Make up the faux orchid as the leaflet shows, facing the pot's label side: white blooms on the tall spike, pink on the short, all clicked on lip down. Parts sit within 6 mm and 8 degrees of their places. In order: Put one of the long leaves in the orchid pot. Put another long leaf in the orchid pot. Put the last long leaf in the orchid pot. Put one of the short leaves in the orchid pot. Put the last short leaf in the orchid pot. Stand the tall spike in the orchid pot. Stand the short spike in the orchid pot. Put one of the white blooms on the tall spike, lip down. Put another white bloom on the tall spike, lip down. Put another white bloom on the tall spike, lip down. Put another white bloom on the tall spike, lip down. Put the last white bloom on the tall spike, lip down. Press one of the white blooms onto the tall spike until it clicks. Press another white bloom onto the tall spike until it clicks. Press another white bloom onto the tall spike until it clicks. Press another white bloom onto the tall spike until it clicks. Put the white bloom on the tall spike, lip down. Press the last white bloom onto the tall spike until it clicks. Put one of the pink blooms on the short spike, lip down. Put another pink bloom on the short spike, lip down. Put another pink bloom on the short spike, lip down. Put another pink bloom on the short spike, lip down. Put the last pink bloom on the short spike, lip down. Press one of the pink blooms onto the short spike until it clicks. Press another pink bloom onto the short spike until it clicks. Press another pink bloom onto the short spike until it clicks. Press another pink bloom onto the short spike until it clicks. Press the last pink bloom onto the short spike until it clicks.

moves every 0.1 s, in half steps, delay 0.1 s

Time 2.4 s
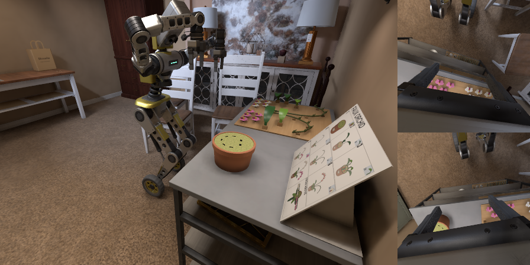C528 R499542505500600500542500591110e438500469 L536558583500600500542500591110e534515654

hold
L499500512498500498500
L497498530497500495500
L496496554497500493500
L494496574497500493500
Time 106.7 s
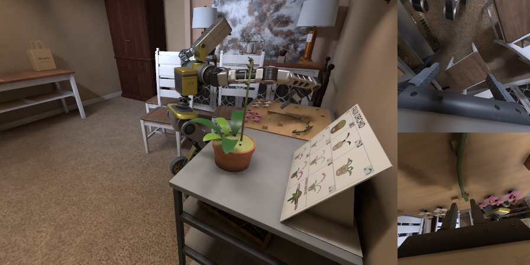C528 R637607536447577535446500416030e596552505 L532573678512599506457500590110e469546709

hold
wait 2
R498500498
hold
R500500500
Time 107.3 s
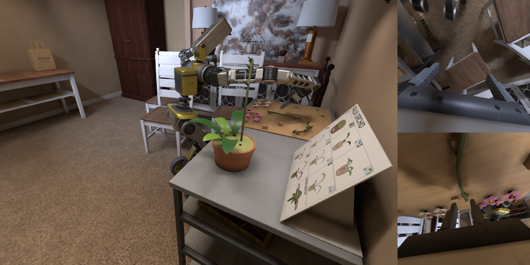C528 R637607535447577535446500416030e596551504 L532573678512599506457500590110e469546709

hold
R500504500
R500518500
R500534500
R498546500
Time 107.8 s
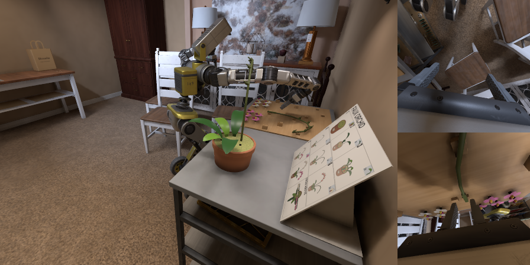C528 R637610535447577535446501416030e596553505 L532573678512599506457500590110e469546709

R498548500
R500540500
R500528502
R500514502500500500500
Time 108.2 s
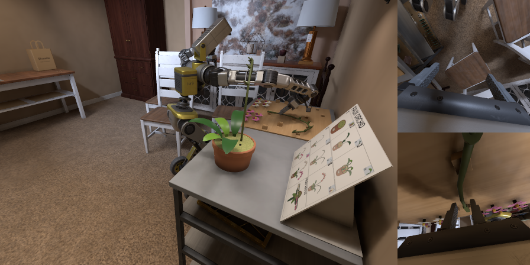C528 R636619535447577535446500416030e597557506 L532573678512599506457500590110e469546709

R500504500
hold
R500500500500500500470
hold
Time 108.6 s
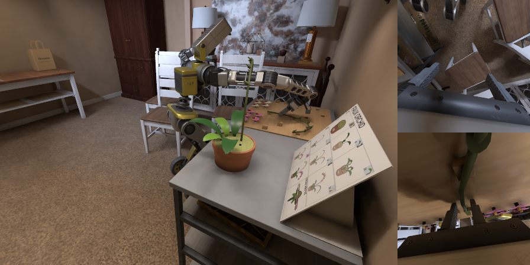C528 R636620535447577535446500416030e597557506 L532573678512599506457500590110e469546709

hold
hold
hold
hold
R500474500
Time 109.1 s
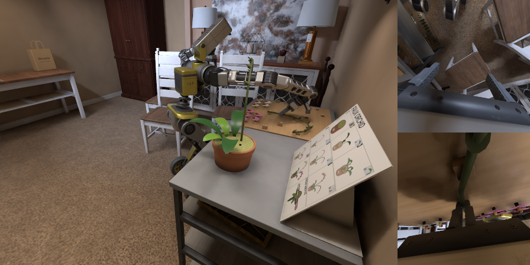C528 R636620535447577535446500416007e597557506 L532573678512599506457500590110e469546709

R502446502503498497500
R505422513509492486500
R507410524513486478500
R507406532516484473500
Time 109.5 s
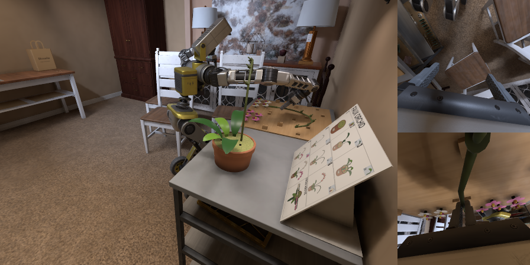C528 R637605538452580537451510413007e595550502 L532573678512599506457500590110e469546709

R508412539517482471500
R505418540515482469500
R503420542513482468500
R501420541513482470500
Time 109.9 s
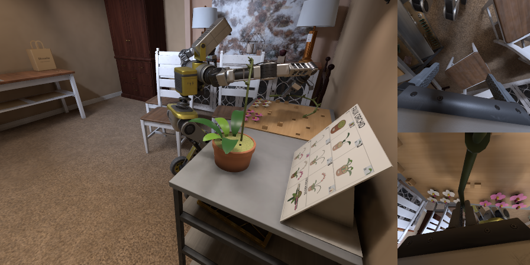C528 R639585548467585541470531410007e591544497 L532573678512599506457500590110e469546709

R501422541513480470500
R499422541513480470500
R497420540511482470500
R497418540511482470500e491468504
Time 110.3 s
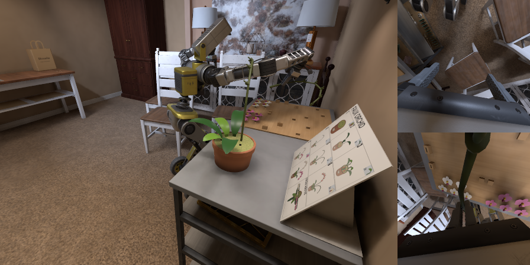C528 R639570555479587544488542410007e589538497 L532573678512599506457500590110e469546709

R495416540513480468500e491468504
R495414542513480468500e492468508
R493410541513480470500
R490404543511480470500
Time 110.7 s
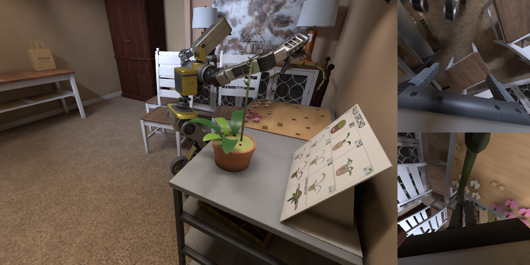C528 R637552564492586550512550414007e587532499 L532573678512599506457500590110e469546709

R490402543511480468500
R492398543513482468500
R492396543513482470500
R492396543510484472500
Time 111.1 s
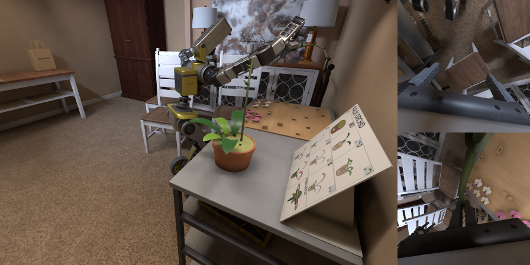C528 R635527574505582558539551423007e586524504 L532573678512599506457500590110e469546709

R494398544510486472500e489454541
R497408540510488474500
R501424533510490476500
R503452521506492481500
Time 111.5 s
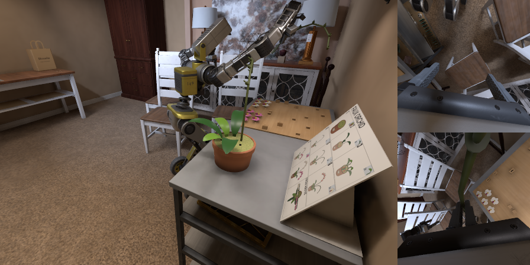C528 R635510582514576563553548430007e584516513 L532573678512599506457500590110e469546709

R502474511503496486500
hold
hold
hold
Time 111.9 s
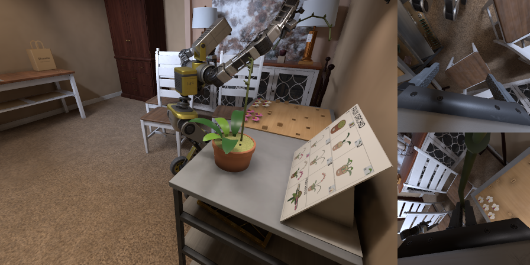C528 R635507583517575564557546432007e584514514 L532573678512599506457500590110e469546709

hold
R500500500
B496500496
B486500486
B472501471
R497496495500500498500 L498498498 B459502457
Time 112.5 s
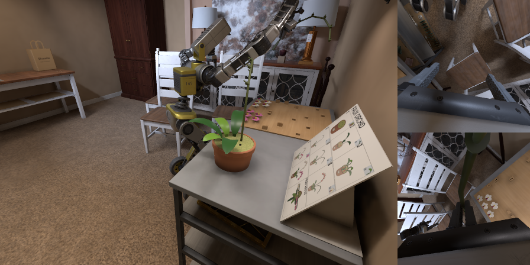C528 R630508575520575563554546429007e576514509 L531573674512599505460500592110e469546708

R497496495 L498498498 B448502445
B442503438
R497498495 B439504435
L500500500 B440504436
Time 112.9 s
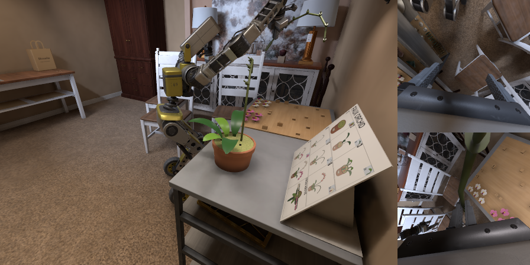C528 R605507542531574559541546421007e539515487 L525573657513599503477500597110e469546702

B445503441
B453502450
R503502503 B465501463
B479501477
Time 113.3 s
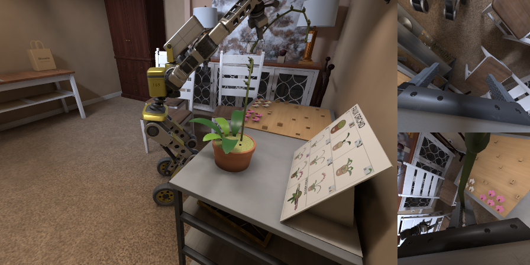C528 R577507518540574554529546416007e505515473 L516573644514599501492500600110e469546697

L502502502 B493500490
R505502505 B500500493
R503502503 B502500485
B500500472
